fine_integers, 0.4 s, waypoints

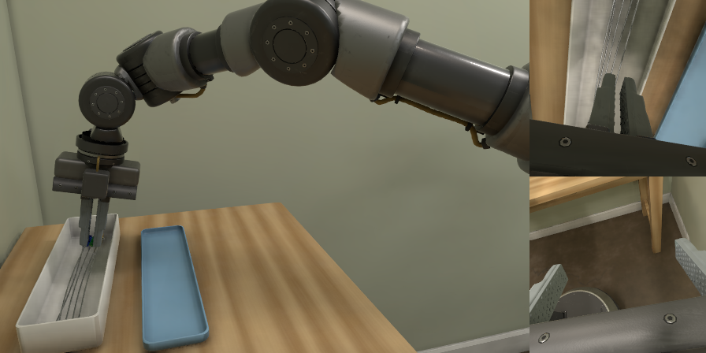R 453 -24 232, -2 82 -57, 100 0 -5, 110. L 417 833 74, 0 21 -98, -3 -98 -21, 7. Camera -212 743 349, 92 -26 -30, -28 -96 0
45345,-2428,23215,-16494,-16031,-8185,11000,41684,83332,7435,-29283,461,-22,746

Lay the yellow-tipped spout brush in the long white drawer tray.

45360,-2447,23210,-16496,-16029,-8189,11000,44429,77556,15716,-28038,2704,32,4746
